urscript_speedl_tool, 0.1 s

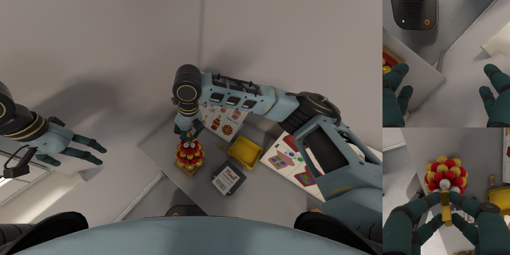R -7 406 258, 0 100 0, 81 0 59, 5, tips 18 -12 130, 19 9 130, -19 13 131, -19 -8 130. L -329 356 150, 1 100 -1, -100 1 -3, 103, tips 19 60 131, 19 -60 131, -19 -59 131, -19 59 131. Base. Head 0 54. Camera 701, 0 81 58, 100 0 0

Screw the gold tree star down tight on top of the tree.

speedl(in_tool([0.000, 0.000, 0.000, 0.00, 0.00, 0.35]), a=5) # right
rq_move(255) # right
set_thumb([0.000, 0.000, 0.000]) # right
set_index([0.000, 0.000, 0.000]) # right
set_middle([0.000, 0.000, 0.000]) # right
set_ring([0.000, 0.000, 0.000]) # right
speedl(in_tool([0.000, 0.000, 0.000, 0.00, 0.00, 0.00]), a=5) # left
rq_move(19) # left
set_thumb([0.000, 0.000, 0.000]) # left
set_index([0.000, 0.000, 0.000]) # left
set_middle([0.000, 0.000, 0.000]) # left
set_ring([0.000, 0.000, 0.000]) # left
set_base([0.000, 0.000, 0.00])
set_head([0.00, 0.00])
